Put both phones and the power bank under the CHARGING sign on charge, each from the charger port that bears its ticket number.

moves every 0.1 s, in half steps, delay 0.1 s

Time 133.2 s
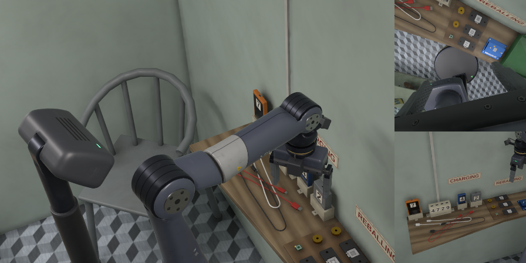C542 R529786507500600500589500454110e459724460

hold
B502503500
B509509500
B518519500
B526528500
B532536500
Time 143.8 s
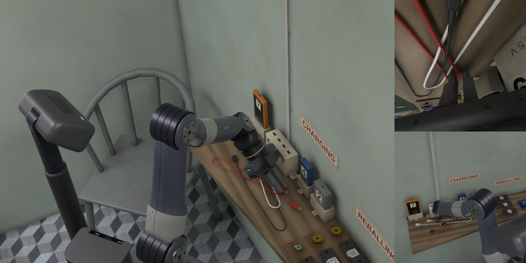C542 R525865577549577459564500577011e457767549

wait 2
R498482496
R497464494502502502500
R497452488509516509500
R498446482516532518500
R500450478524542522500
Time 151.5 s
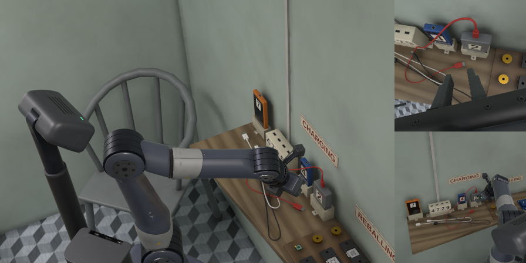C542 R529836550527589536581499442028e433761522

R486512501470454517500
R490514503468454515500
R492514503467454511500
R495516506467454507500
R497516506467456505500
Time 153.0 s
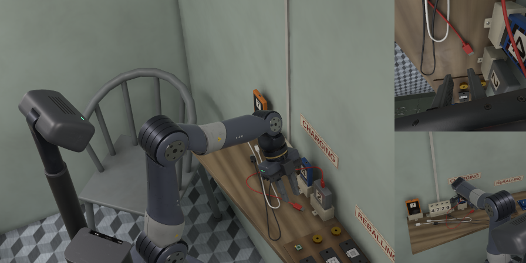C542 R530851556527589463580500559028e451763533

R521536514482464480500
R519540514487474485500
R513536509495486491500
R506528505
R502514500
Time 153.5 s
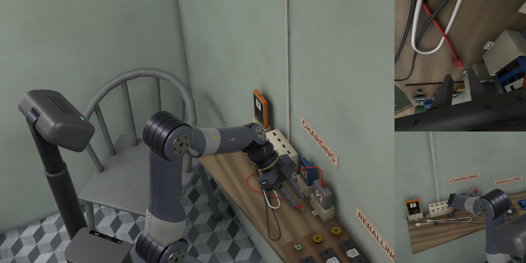C542 R535861560551577462560500580028e455764538

hold
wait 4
R500500498
hold
hold
R500498498
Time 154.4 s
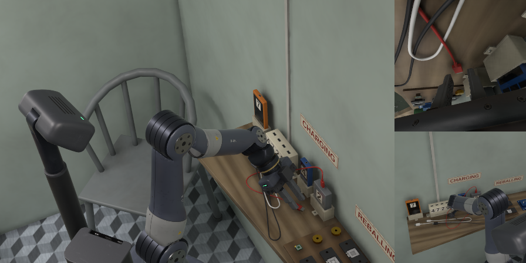C542 R535862559551577462560500580028e455764539

hold
R498502500500502500500
R496506502498506500500
R494508501498508500500
R496508502
R498510500500502502500
R500512500
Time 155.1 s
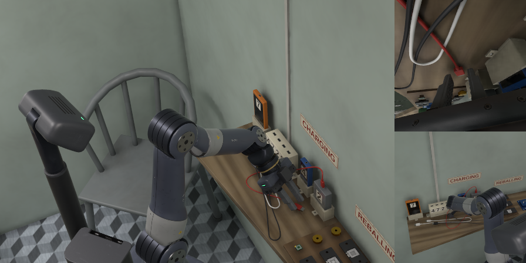C542 R534864560550576459563500577028e457765541

R500510500
R500510500
R500500500
hold
hold
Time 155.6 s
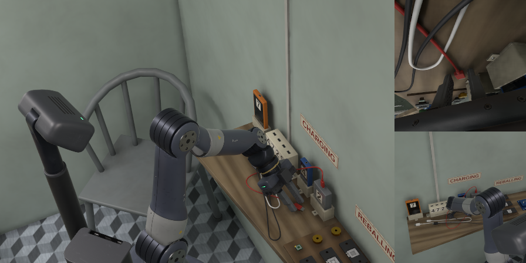C542 R534865560549577459564501577028e458765541

hold
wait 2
R500500498500500500497
hold
R500498498500500500473
hold
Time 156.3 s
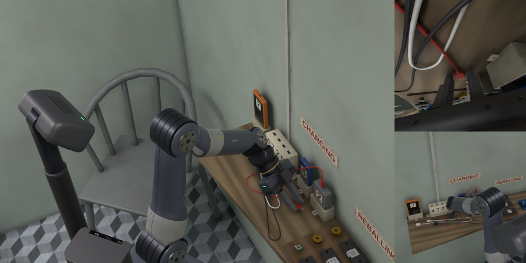C542 R534865560549577459564501577020e458765541

hold
R500500500
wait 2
R494482501
R488464503502504500500
R477452510509518509500
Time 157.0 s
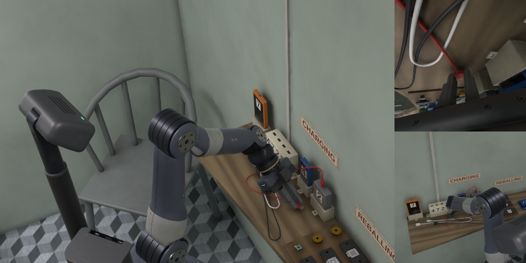C542 R533863560549577459564501577015e457765540

R466450517518534518500
R464454523524542522500
R467462525528546523500
R471466527532550521500
R475470528534550517500
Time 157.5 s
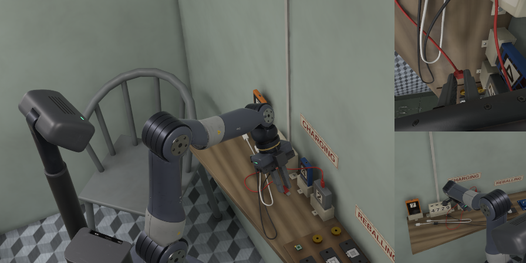C542 R524850566518592466589500546015e454764536

R479474526535548514500
R483476526535550512500
R487478529535550508500
R489480529536548504500
R491482529538548500500
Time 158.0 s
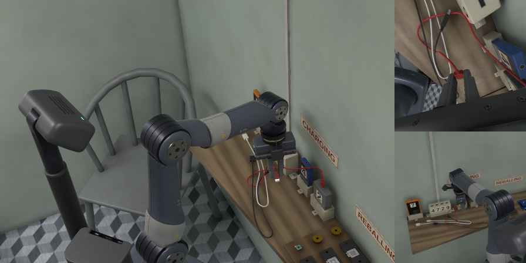C542 R520844574501600492600500507015e453763533

R493482529538548498500
R497484532539550494500
R499486532537548490500
R501486534534548485500
R503488534534548483500
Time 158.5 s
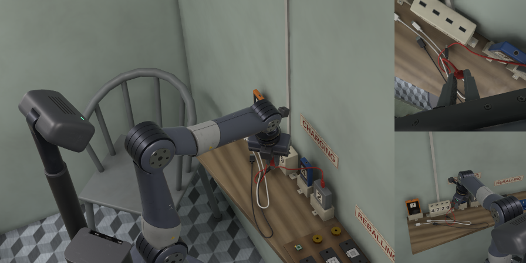C542 R519839583514595527590499457015e441761525

R506490537532548481500
R508490537530548479500
R512494537526546476500
R512496537525544474500
R513496533518538478500
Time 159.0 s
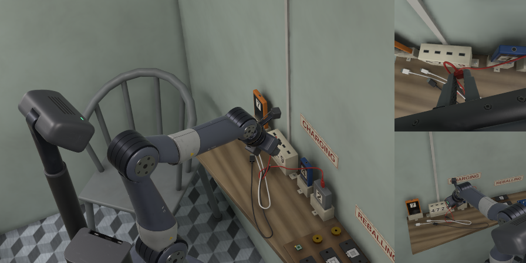C542 R522838593547580537563499423015e434761520

R513496531516532479500
R513500527514526481500
R514504525512524483500
R514504523507522487500
R516506522505516488500
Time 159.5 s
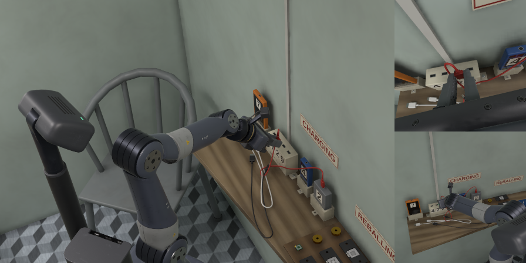C542 R525838601568567531542500409015e438761524

R516510518505510492500
R515514514
R509508509
hold
hold
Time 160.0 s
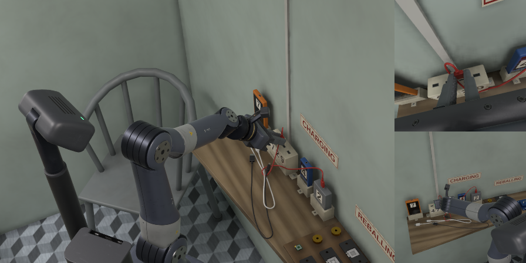C542 R528840604571564529538500407015e442762528

hold
R500500498
hold
R502500500
R504502502500502500500
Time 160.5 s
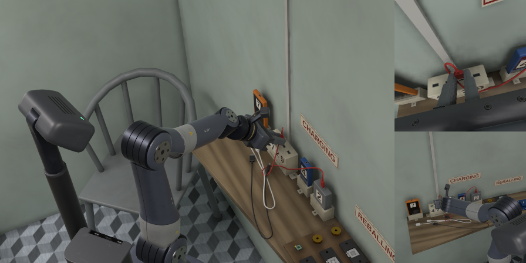C542 R528840604571564529538500408015e442762528

R504506502
R502510500
R500512500
R500514500
R500512500
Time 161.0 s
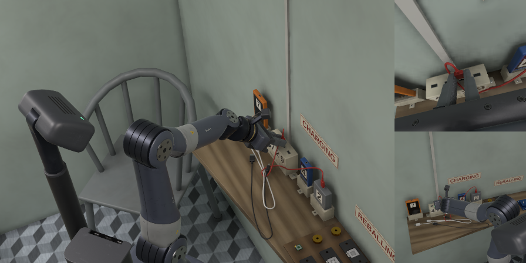C542 R529843605571564529537500407015e443762530

hold
hold
R500510498500502502500
R500520498
R500524498
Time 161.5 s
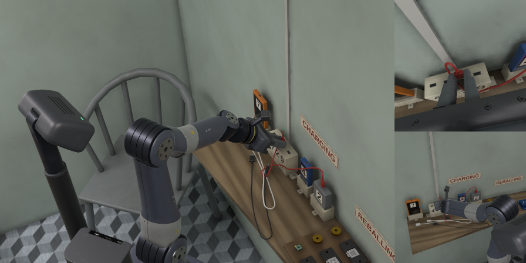C542 R529844605572563529537501407015e444762531

R500528498500500504500
R500528498
R500520498
R500510498
R500500498
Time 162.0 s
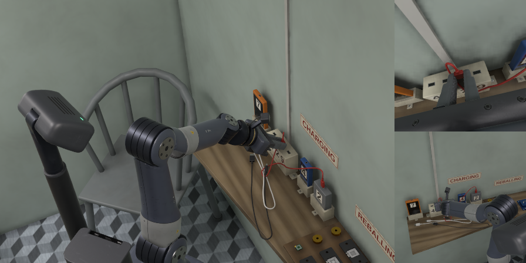C542 R529845605572563529537501407015e444762531

R500498498
hold
hold
R500498498500500500510
R500498498500500500507
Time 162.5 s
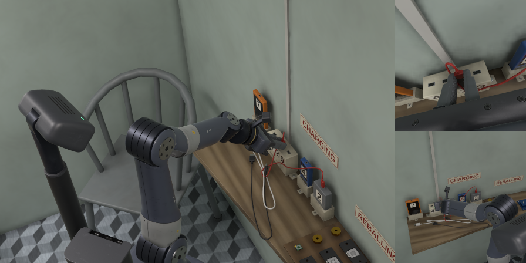C542 R529845605571565529537501407018e444762531

hold
R500500500
R498498500
R486492495
R471482491500504500500
R451474491497516510500
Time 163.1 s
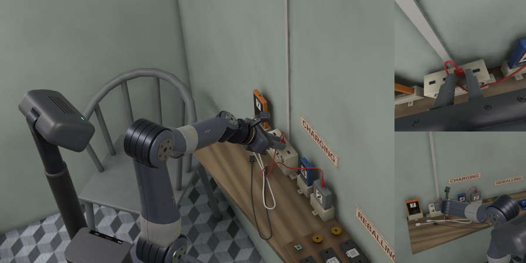C542 R526843604571565528536501407022e442762529

R440474496492528521500
R443482504491538529500
R453492511492546535512
R460498516496548538500
R466500519498548540500
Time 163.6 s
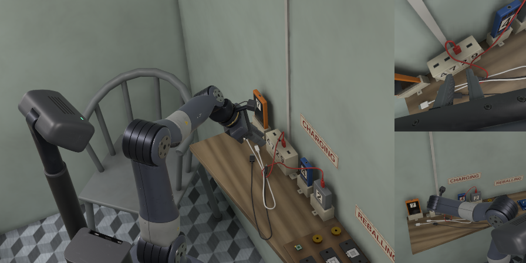C542 R512839606556583501500501400032e443762534

R472502521502548538500
R476504524506550537500
R480504524511550535500
R482506524513548535500
R483508526517548534500
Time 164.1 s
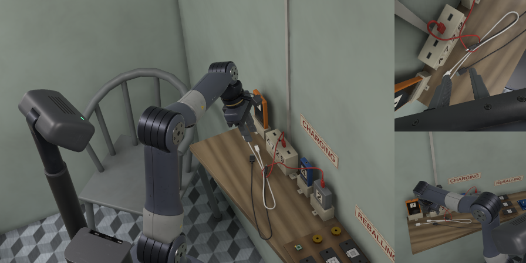C542 R505840612521597490456500410034e451766547

R485508527521548532500
R487510527523548530500
R489512529525548529500
R491512531528548525500
R493512531530550523500
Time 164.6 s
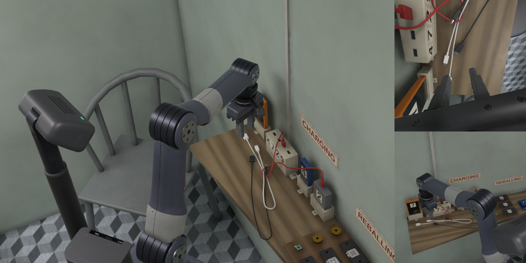C542 R502843621492599510421500439034e457767549

R495514532532548519500
R497518532533548515500
R497520532535548512500
R499524534537550510500
R503528534538548506500
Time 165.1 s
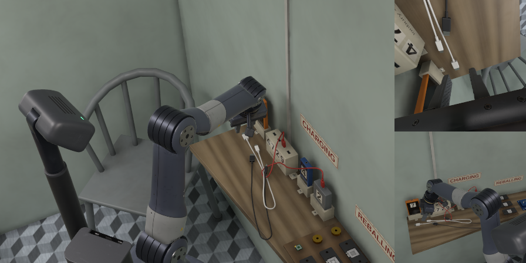C542 R501849630491589544402500481034e455766544

R505536535536546504500
R503544528528536501500
R504550522518524500500
R503544512510512499500
R502532504
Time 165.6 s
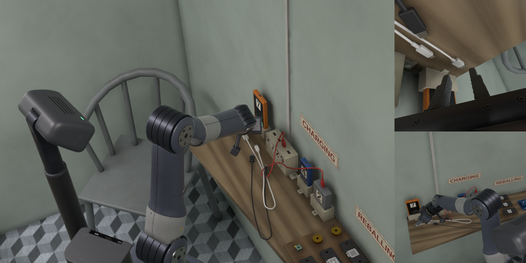C542 R502860637506577564401499510034e456766546

R500516500
hold
hold
hold
R498502502500504500500
R497504506500508498500
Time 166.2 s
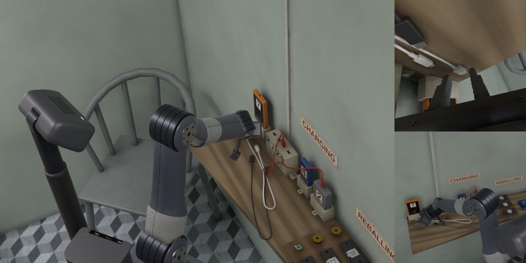C542 R502863637507577564401499511034e456767547

R499506506500508498500
R500508504
R500510500
R500510498
R500510498
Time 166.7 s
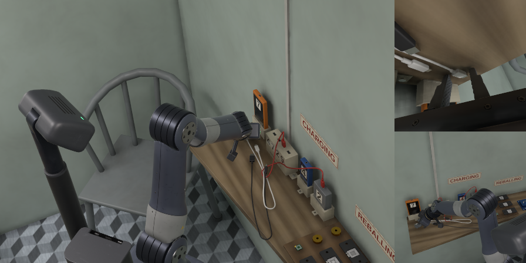C542 R502865638510577563401500515034e457767549

R500498498
hold
R500500500
R500500500
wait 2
R500500500500500500497
hold
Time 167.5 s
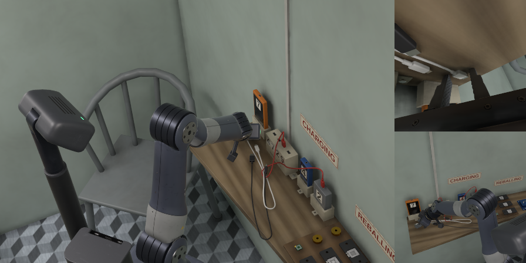C542 R502865638510577563401500515034e457767549

R500498500500500500469
hold
hold
hold
hold
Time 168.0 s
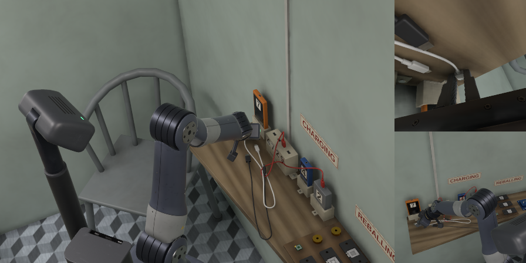C542 R502865639509577563401500515015e457767549

hold
R499482494
R495464489498498500500
R490452479488484501500
R487448469476466502500
R492452461466456501500
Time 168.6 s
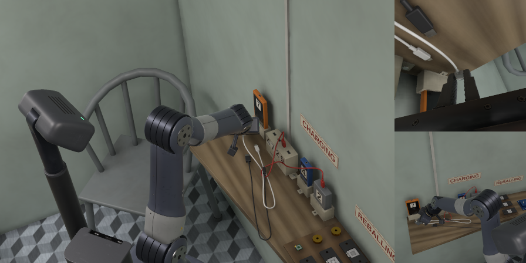C542 R500856635502582557400501502015e454765544

R496460461464452496500
R499468466464452494500
R503470468463452490500
R505474472465452486500
R507474475467450485500
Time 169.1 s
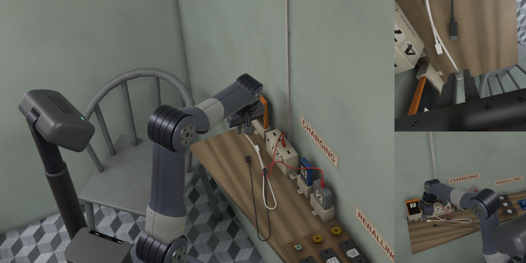C542 R500847626490597524409501458015e456767547

R508476477468450483500
R510478479470452479500
R514480479474452475500
R516482479476452474500
R516484481479452472500
